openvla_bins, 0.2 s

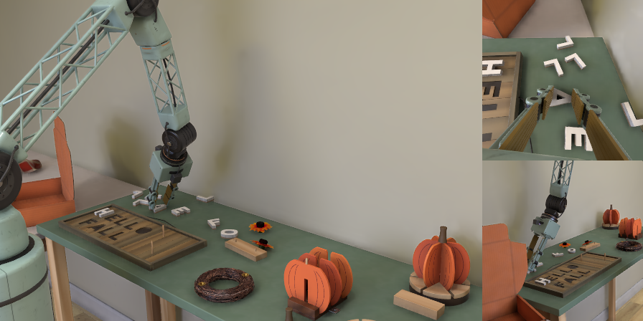R -295 146 2097, -28 66 69, 84 -18 52, 45. Camera 760, -3 -96 -28

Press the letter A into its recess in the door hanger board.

126 121 124 128 126 128 50
